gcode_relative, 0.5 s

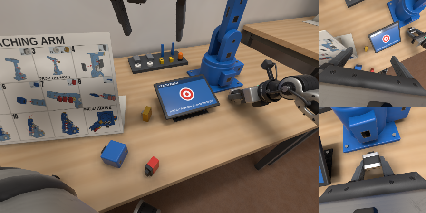R 638 -61 21, 50 49 -71, 70 -71 0, 41. L 410 192 291, 31 3 -95, 13 -99 1, 110. Base. Head 25 45. Camera 114 34 394, 64 30 -71, 42 -91 0

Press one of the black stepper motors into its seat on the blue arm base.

T1 G91 G1 X3.7 Y3.7 Z17.1 A0.4 B0.3 C0.0 S29.7
